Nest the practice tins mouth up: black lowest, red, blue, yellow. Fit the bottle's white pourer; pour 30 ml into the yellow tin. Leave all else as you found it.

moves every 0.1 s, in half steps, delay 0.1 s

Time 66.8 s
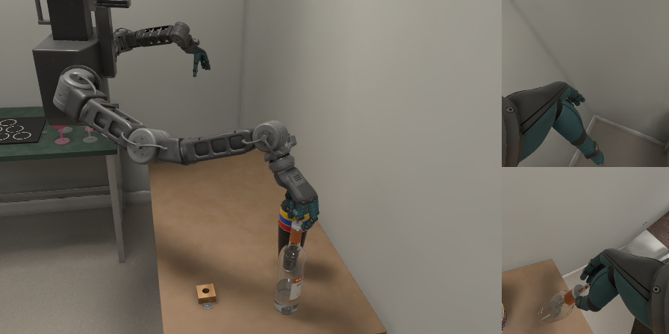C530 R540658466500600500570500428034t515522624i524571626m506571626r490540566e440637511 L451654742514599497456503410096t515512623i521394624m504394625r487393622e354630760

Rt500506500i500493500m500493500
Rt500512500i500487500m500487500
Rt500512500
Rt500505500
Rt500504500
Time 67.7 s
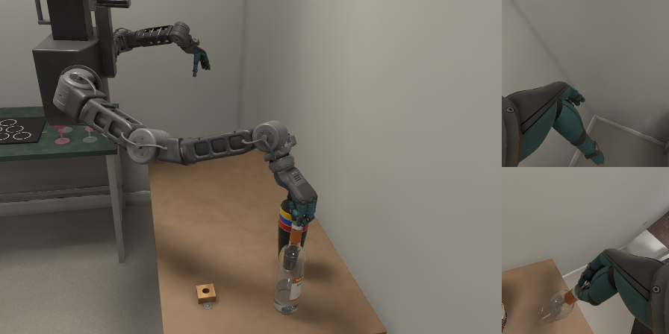C530 R540658466500600500570500428005t515536624i524555625m506556625r490541565e440637511 L451654742514599497456503410096t515512623i521394624m504394625r487393622e354630760

R500500500t500501500i500499500m500500501r500500501
Rt500501500i500501501m500501501
R500502500
R498508502i500501500m500501500
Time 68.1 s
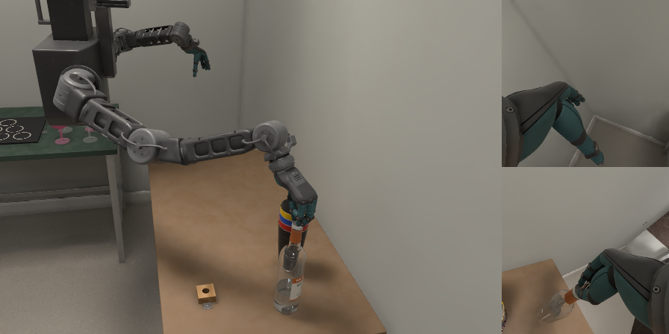C530 R540658466500600500570500428005t515536624i524556625m506556625r490541566e440637511 L451654742514599497456503410096t515512623i521394624m504394625r487393622e354630760

R496516502
R494522504
R494530504
R492538507
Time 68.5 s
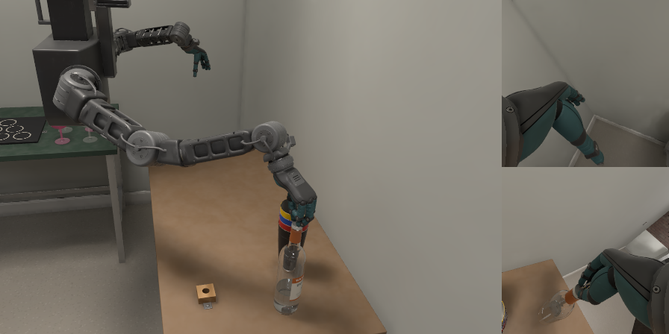C530 R540659467501600500570499428007t515535625i523557625m506557625r490541566e439639511 L452654742514599497456503410096t515512623i521394624m504394625r487393622e354630760

R491542509t500502499
R491544509m500501501
Rt501504499i501501501m500502501
hold
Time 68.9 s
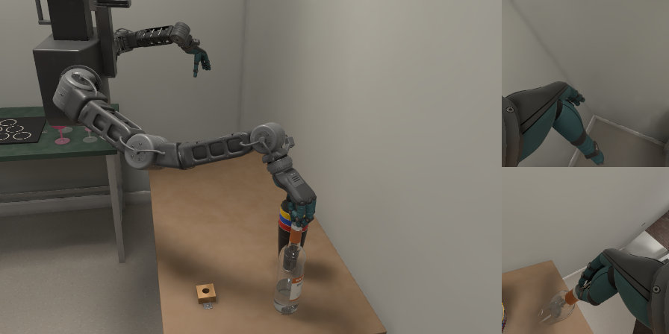C530 R540659467503600499570498428007t515534624i523556625m506556624r490541566e438641510 L452654741514599497456503410096t515512623i521394624m504394625r487393622e354630760

Ri501502501
R491542509t501505499
R492534507t501506499m501503502
R494524506
R498512504t501506499i501502501
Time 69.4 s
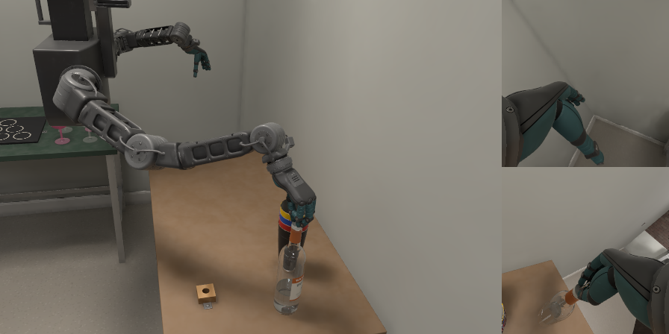C530 R540659467502600499570498428007t515535625i524557625m506557625r490541566e438641510 L452654741514599497456503410096t515512623i521394624m504394625r487393622e354630760

R500504502i500502501
R502494500t500506499
R502490498500498502500m500502501
R504490498
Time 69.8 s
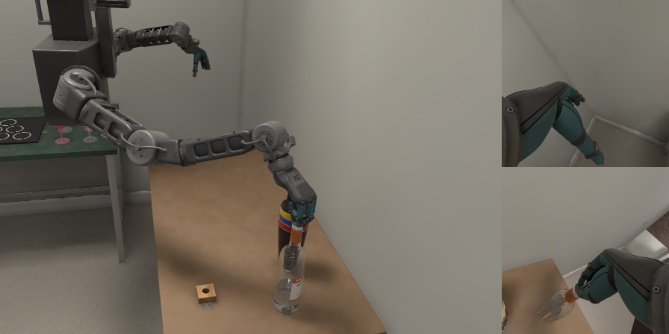C530 R540658467500600500570500428005t515538624i524559626m507559626r490541566e440638511 L451654742514599497456503410096t515512623i521394624m504394625r487393622e354630760

Rt500502499i500499499m500499499
R500498500t500500499
Rm500498499
Rt500499500i500499500
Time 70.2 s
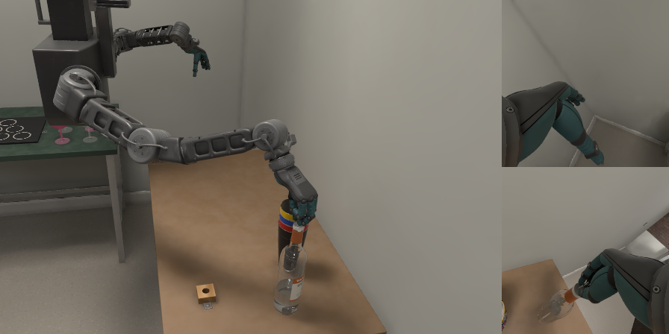C530 R540657467500600500570500429004t515539624i524558625m507558625r490541566e440636512 L451654742514599497456503410096t515512623i521394624m504394625r487393622e354630760

hold
Rt500493500i500506500m499506500
R500498500t500480500i500517500m500517500
Rt500478499m500516500
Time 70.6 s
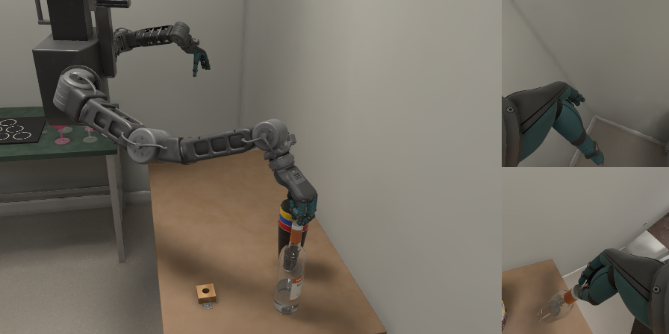C530 R540657466500600500570500429012t515534624i524561625m506561625r490541566e440637511 L451654742514599497456503410096t515512623i521394624m504394625r487393622e354630760

R502496500t500486500
R502492500t500497500
R500466500
R500440500t500503500
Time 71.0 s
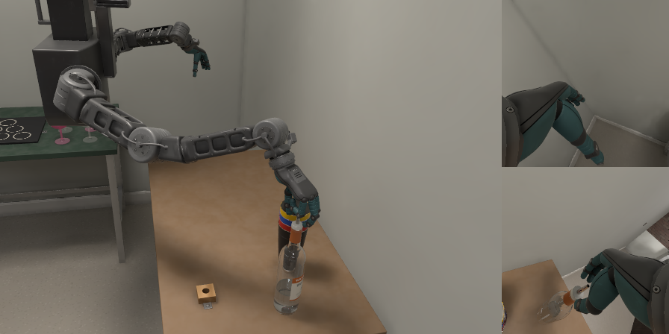C530 R540656466500600500570500429042t515517624i524574625m507574625r490541566e441636512 L451654742514599497456503410096t515512623i521394624m504394625r487393622e354630760

R500428500
R500436500
R500460502
R500484502
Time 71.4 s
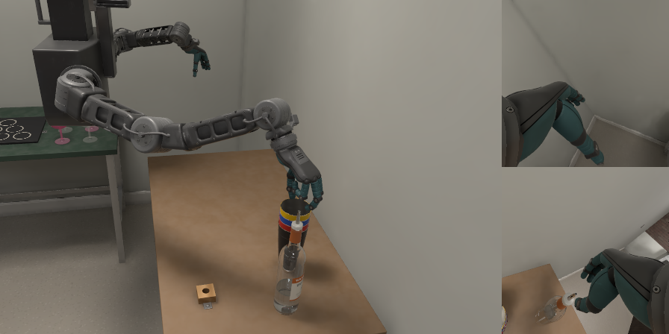C530 R540642466500600500570500429040t515519624i524574625m507575625r490541566e443628513 L451654742514599497456503410096t515512623i521394624m504394625r487393622e354630760

hold
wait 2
Rt500496501i500505501m500502500r500499501
Rt500487502i499515502m499510501r500498514
Rt500477501i498523501m498521502r498508537
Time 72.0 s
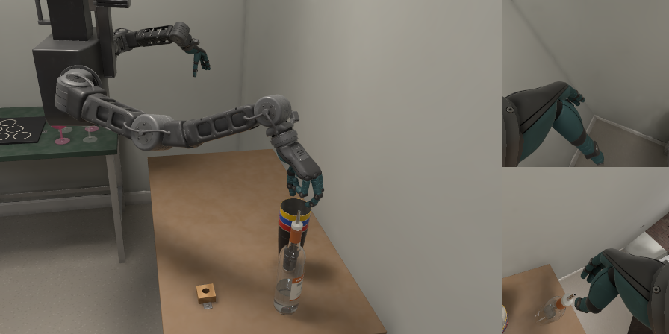C530 R540642467500600500570500429042t515519624i524576626m507575625r490540566e443626513 L451654742514599497456503410096t515512623i521394624m504394625r487393622e354630760

Rt500474498i497522498m498526500r497545553
Rt500481497i498516497m498521499r496561540
Rr498551516
Rr501527500
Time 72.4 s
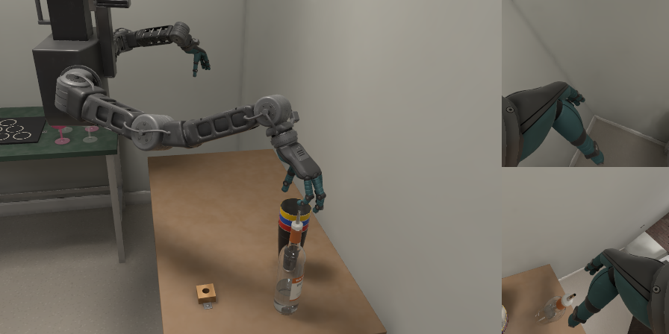C530 R540642467500600500570500429095t515491624i521600626m504602626r487577622e443626513 L451654742514599497456503410096t515512623i521394624m504394625r487393622e354630760

Rr501513498
R498500502500502498500
R489502513502510494500
R476504526503518490500
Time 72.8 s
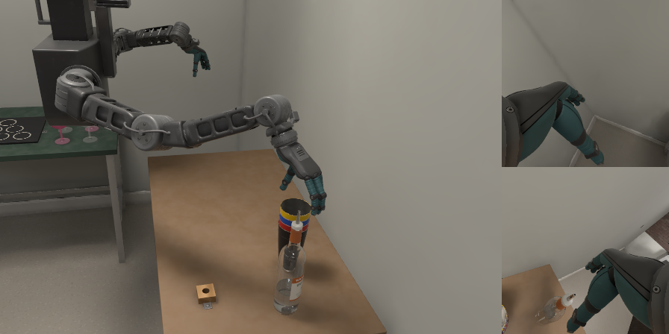C530 R540642467500600500570500428096t515488623i521604625m504606626r487606622e443627513 L451654742514599497456503410096t515512623i521394624m504394625r487393622e354630760

R459510541503526484500e460584471
R448514550502530478500
R436524551502534470500
R427536547503538464500
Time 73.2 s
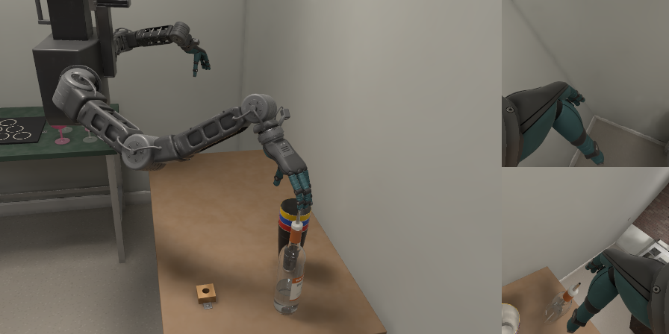C530 R533643474512599500557493418096t515488623i521604625m504606626r487607622e435643508 L451654742514599497456503410096t515512623i521394624m504394625r487393622e354630760

R430560535509538459500
R443580516513534457500
R461598493515530457500
R474606474515526459500
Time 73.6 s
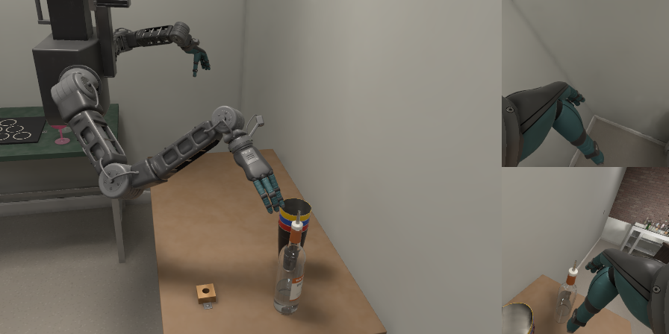C530 R521653481539592498531485406096t515488623i521604625m504606626r487607622e418665505 L451654742514599497456503410096t515512623i521394624m504394625r487393622e354630760

R483612463517522461500
R489612457517520463500e432564533
R495610456517520463500e445554538
R501604458515518463500e459544541
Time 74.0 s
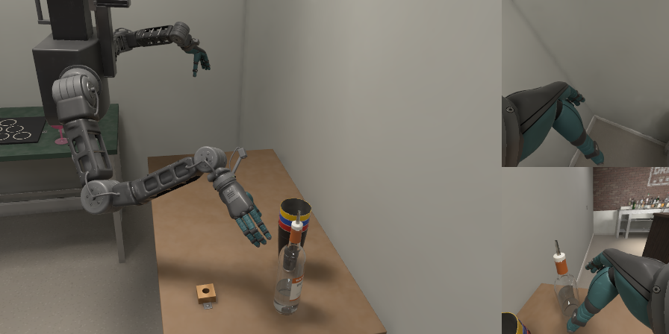C530 R518675475564577500512490401096t515488623i521604625m504606626r487607622e402681511 L451654742514599497456503410096t515512623i521394624m504394625r487393622e354630760

R508586469513514465500
R514566479512510471500
R513536489507506481500
hold
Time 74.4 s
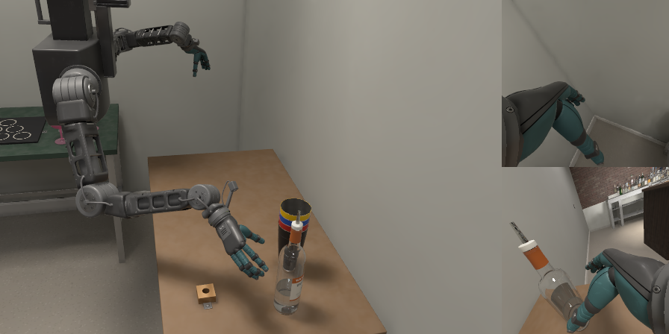C530 R520692468580560500500499400096t515488623i521604625m504606626r487607622e396688519 L451654742514599497456503410096t515512623i521394624m504394625r487393622e354630760

hold
hold
hold
R524510498
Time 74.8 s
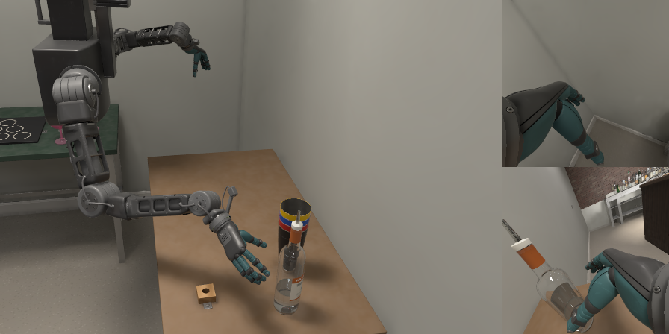C530 R521694468582557499499500400096t515488623i521604625m504606626r487607622e397689520 L451654742514599497456503410096t515512623i521394624m504394625r487393622e354630760

R550522494
R568536495
R568542497
R558544502e557476510
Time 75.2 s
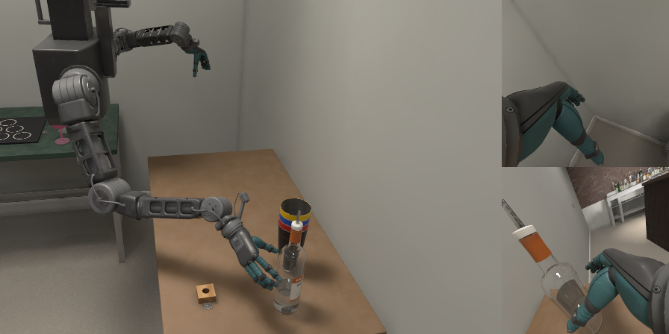C530 R531699467582557499499500400096t515488623i521604625m504606626r487607622e404686521 L452654742514599497456503410096t515512623i521394624m504394625r487393622e354630760

R546534503e547478507
R528518500
hold
hold
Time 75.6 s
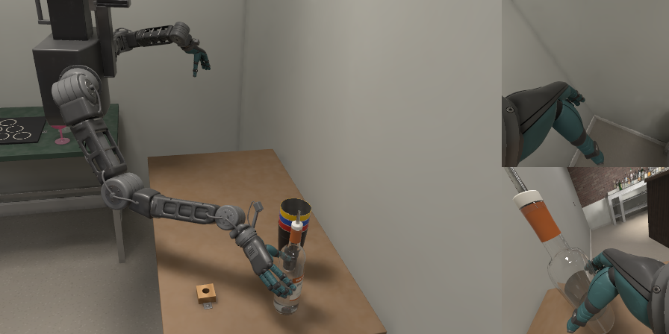C530 R539705467582557499499499400096t515488623i521604625m504606626r487607622e414682523 L451654742514599497456503410096t515512623i521394624m504394625r487393622e354630760

hold
hold
Rt500505502i500495501m500495500r500495500
Ri500495501
Ri500497500r500496500
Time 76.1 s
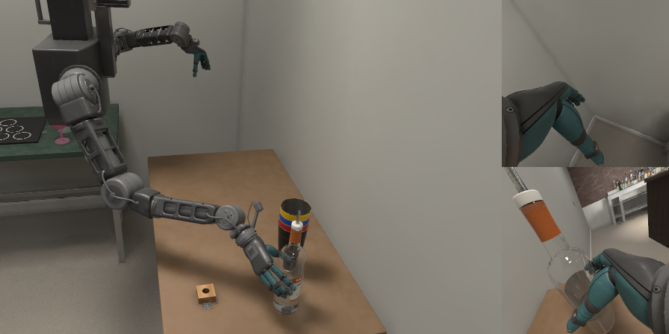C530 R539705467582557499499499400096t515488623i521602625m504605626r487606622e414682523 L451654742514599497456503410096t515512623i521394624m504394625r487393622e354630760

Rt500505501i500502499m500496500r500496500
Rt500504500i500504498m500496500r500496500
Rt500504500i500504498m500496500r500496500
Rt500503500i500509498m500496500r500496500
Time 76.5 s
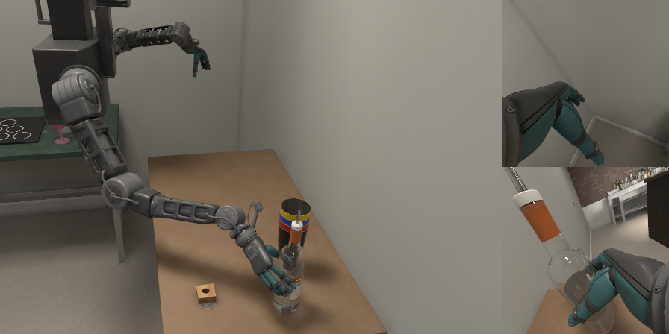C530 R539705467582557499499499400086t515496625i521595627m504599626r487599622e414682523 L451654742514599497456503410096t515512623i521394624m504394625r487393622e354630760

Rt500503500m500496500r500495500
Rt500503500m500496500r500495500
Rt500503500m500496500r500495500
Rt500503499m500496499r500495500
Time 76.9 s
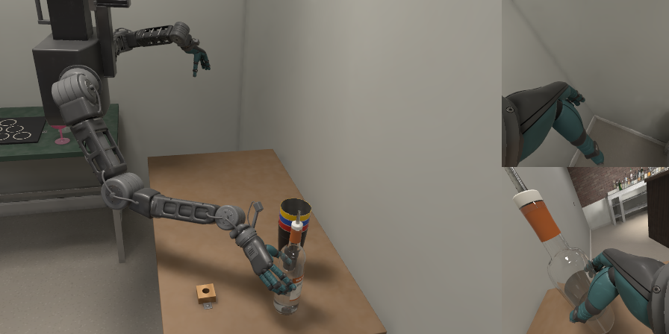C530 R539705467582557499499499400083t515500625i521601626m504594626r487594622e414682523 L451654742514599497456503410096t515512623i521394624m504394625r487393622e354630760

Rt500503500m500495500r500495500
Rt500504500m500495500r500495500
Rt500505500m500495500r500495500
Rm500495500r500495500
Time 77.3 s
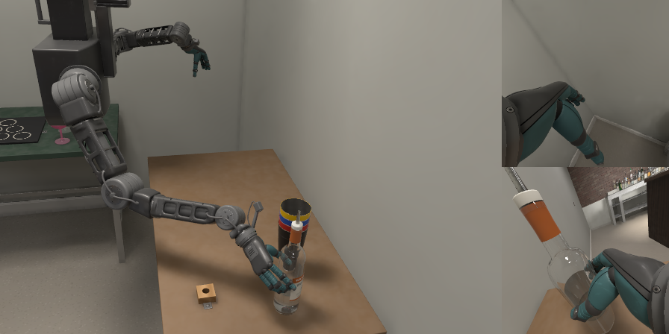C530 R539705467582557499499499400077t515503625i521602626m504588625r487587622e414682523 L451654742514599497456503410096t515512623i521394624m504394625r487393622e354630760

Rt500507500i500498501m500498500r500505500
Rt501527498i500486503m500492499
Rt503545491i499475503m500487497r500505500
Rt503548488i499474502m500483497r500497500
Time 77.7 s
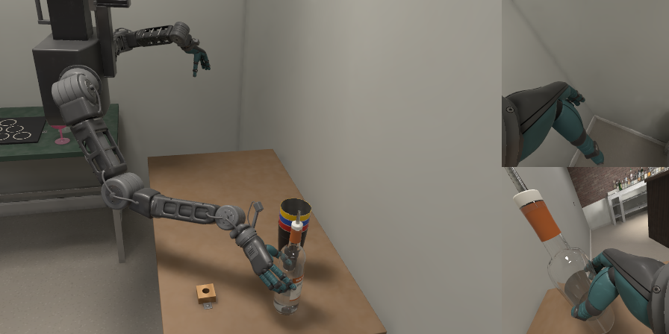C530 R539705467582557499499499400070t515507625i521598627m504587625r487589622e414682523 L451654742514599497456503410096t515512623i521394624m504394625r487393622e354630760

Rt503547486i500478500m501477495r500493500
Rm501476496r500493500
Rt503547485r500493500
R500500498
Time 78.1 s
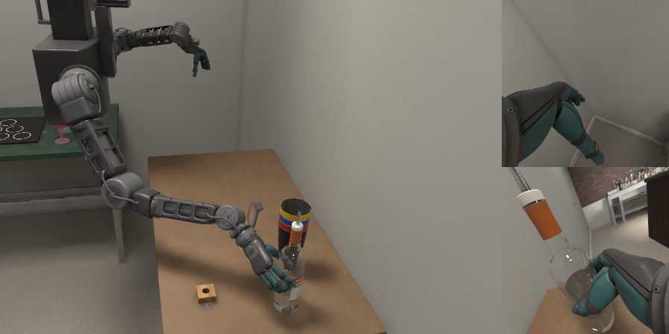C530 R539705467582557499499499400064t516510625i521590628m504588625r487587622e414682523 L451654742514599497456503410096t515512623i521394624m504394625r487393622e354630760

hold
Rr501496499
R500500498
hold
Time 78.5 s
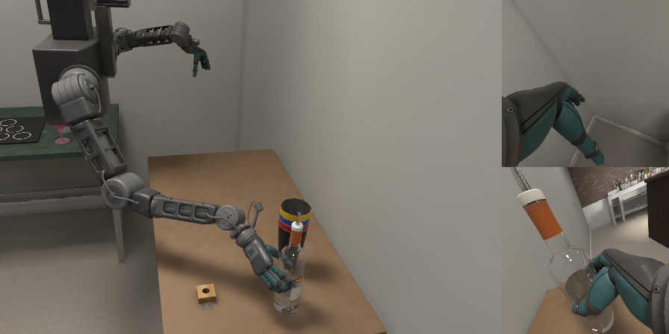C530 R539705467582557499499499400064t516510625i521590628m504588625r487586622e414682523 L451654742514599497456503410096t515512623i521394624m504394625r487393622e354630760

hold
R500480498492498503500t502548486r500497500
R498460496482496507500
R495446492467492510500
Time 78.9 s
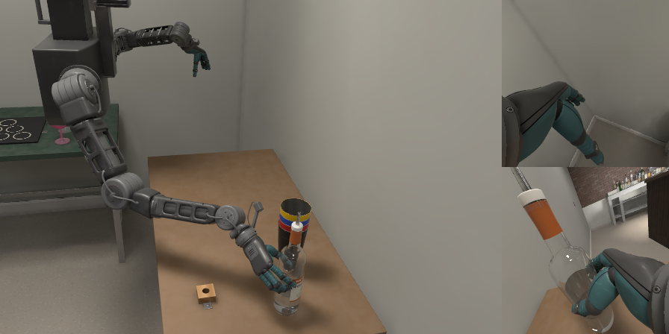C530 R539705467581558498500498400064t516510625i521590628m504588625r488586621e414682523 L451654742514599497456503410096t515512623i521394624m504394625r487393622e354630760

R493444488455490515500t504547485m501476495r500495500
R489456487447488520500
R487462487445488522500
R485470487443488522500e475492464
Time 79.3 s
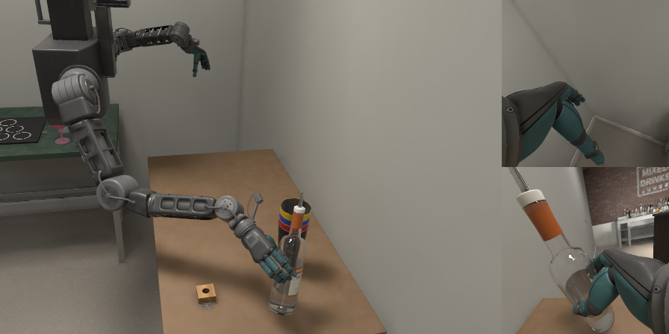C530 R537695464575565486507470405064t514510625i521590628m504588625r487587621e411682519 L451654742514599497456503410096t515512623i521394624m504394625r487393622e354630760

R485470487443488522500r501497500e473490462
R485472485443488522500e473488464
R485472485446490524500e475488466
R483474487445490522500e475488466
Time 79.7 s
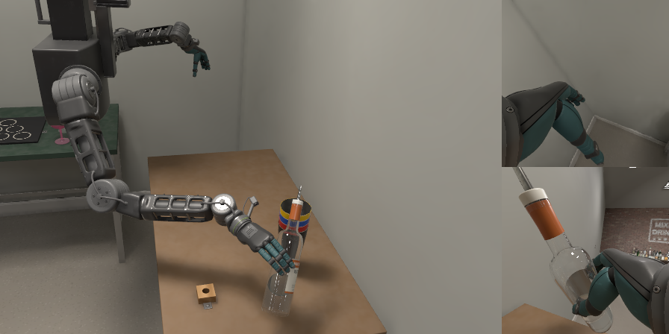C530 R533690461566567465522438425064t515510625i521590628m504588625r487586621e406680512 L451654742514599497456503410096t515512623i521394624m504394625r487393622e354630760

R485476489449490522500r500499500e476486468
R487482489457492519500e480486471
R491484491467494514500e484488477
R496488494480496507500e491492487
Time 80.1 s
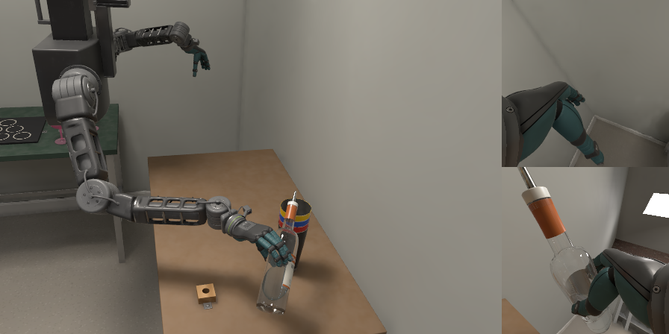C530 R530686458559561447537421451064t517510625i521589628m504588626r488586621e401677506 L451654742514599497456503410096t515512623i521394624m504394625r487393622e354630760

R498492498490498503500e496496494
Re500500498
Rt500548485i500481500m500478495
hold
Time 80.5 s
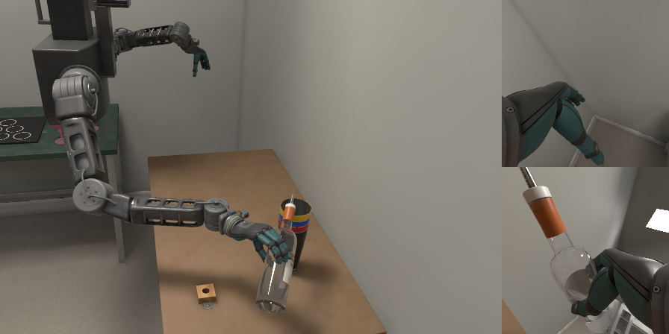C530 R529685458558558443541419459064t517510625i521589628m504588626r488586621e400676504 L451654742514599497456503410096t515512623i521394624m504394625r487393622e354630760

hold
R502494498
R502492498
hold
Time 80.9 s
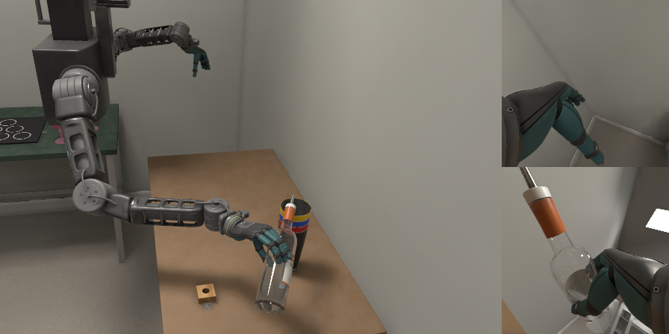C530 R529685458558558443541419459064t517510625i520589628m503588626r487586621e400676504 L451654742514599497456503410096t515512623i521394624m504394625r487393622e354630760

hold
hold
R504480494482500503500t499548485m501478495
R505462488467500508500
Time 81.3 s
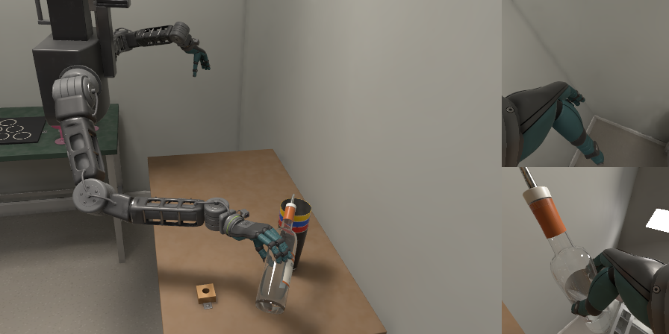C530 R529684457558558443541419459064t517510625i520589628m503588626r487586621e400676504 L451654742514599497456503410096t515512623i521394624m504394625r487393622e354630760

R509444485453500511500
R509436489447500514500
R508426499445500516500
R507422508445500516500e502466472
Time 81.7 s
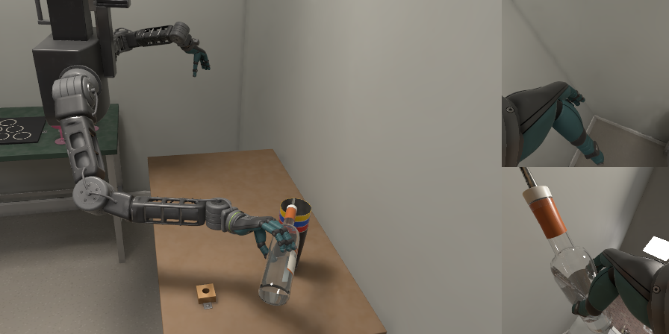C530 R530675455554544428547414483064t516510625i521589628m504588626r487586621e401673501 L451654742514599497456503410096t515512623i521394624m504394625r487393622e354630760

R507428516451500514500e502470474
R507440518459500511500e503476482
R507456518469500508500e501484488
R505464516476500506500
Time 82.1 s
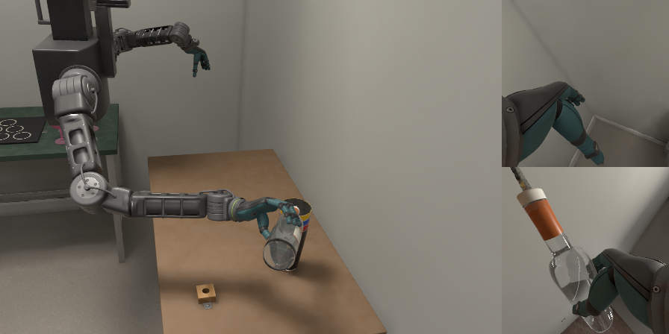C530 R531660457550522416556418512064t515510624i521589628m504588625r488586621e402667496 L451654742514599497456503410096t515512623i521394624m504394625r487393622e354630760

R503480508486500503500
hold
Ri499482500r500497500
hold
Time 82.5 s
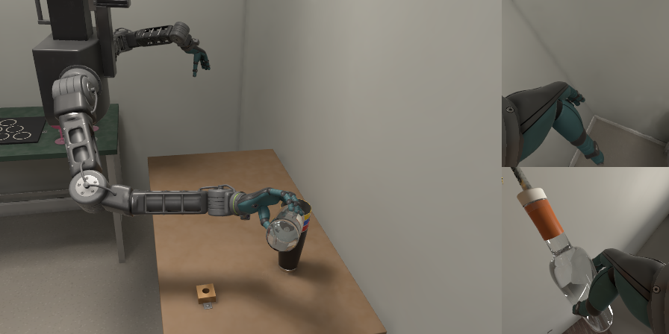C530 R532656459550514414558422521064t515510624i521589628m504588625r488586621e402665495 L451654742514599497456503410096t515512623i521394624m504394625r487393622e354630760

hold
Rr500499500
hold
hold
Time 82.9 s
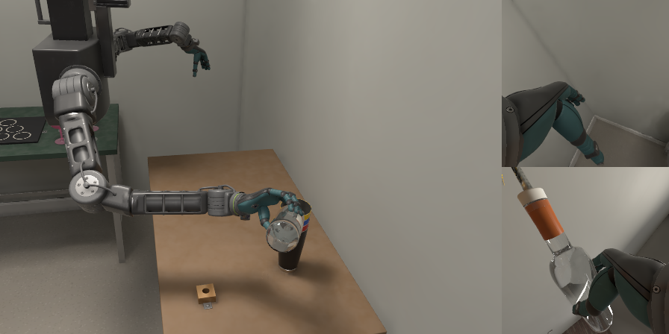C530 R532656459550514414558421521064t515510624i521589628m504588625r488586621e402665495 L451654742514599497456503410096t515512623i521394624m504394625r487393622e354630760

hold
hold
R502496500502500500500
hold
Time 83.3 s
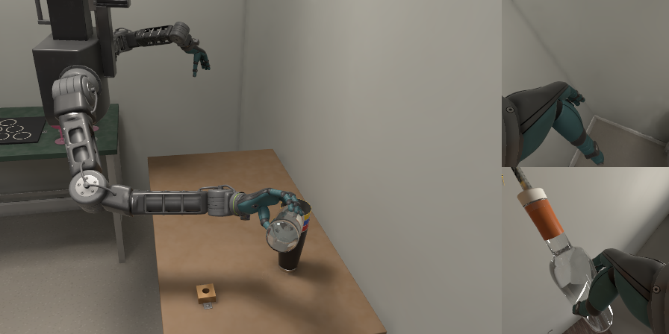C530 R532656459550514414558421521064t515510624i521589628m504588625r488586621e402665495 L451654742514599497456503410096t515512623i521394624m504394625r487393622e354630760

hold
hold
hold
hold
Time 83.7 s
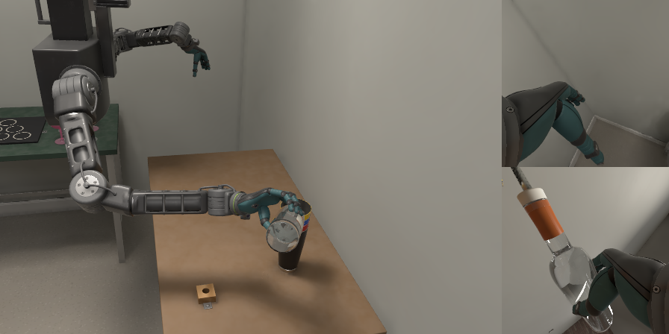C530 R532656459550515415558421520064t515510624i521589628m504588625r488586621e402665495 L451654742514599497456503410096t515512623i521394624m504394625r487393622e354630760

hold
hold
hold
R500500496502500498500
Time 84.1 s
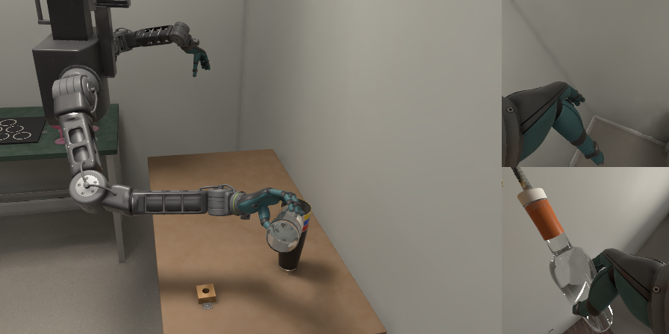C530 R532656459550515415558421520064t515510624i521589628m504588625r488586621e402665495 L451654742514599497456503410096t515512623i521394624m504394625r487393622e354630760

R497518486516500495500
R494542478533500490500
R494562476547500487500
R495572480553500486500
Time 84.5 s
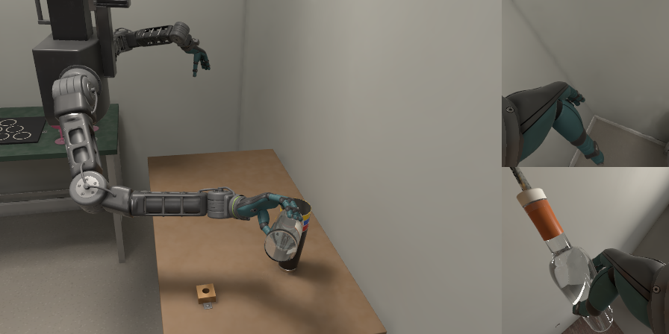C530 R531660457551522417555418511064t514510624i521589628m504588625r487586621e402667496 L451654742514599497456503410096t515512623i521394624m504394625r487393622e354630760

R497576488557500484500
R500578496559500484500
R505574510561502482500e508526529
R507562516561504482500
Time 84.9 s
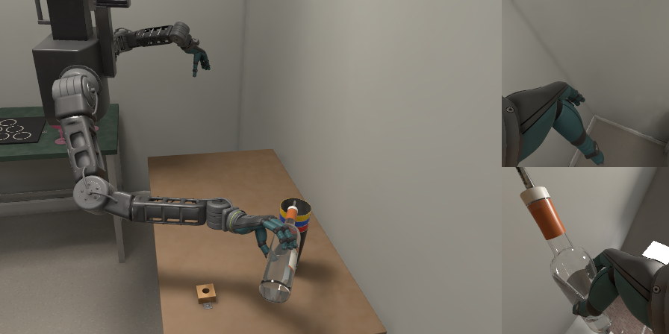C530 R531678455555548431546414477064t515510624i521589628m504588626r487586621e402673502 L451654742514599497456503410096t515512623i521394624m504394625r487393622e354630760

R511540517559506478500t502548485m501477495
R511520515558508476500
R511510515558510474500
R511510515558510474500
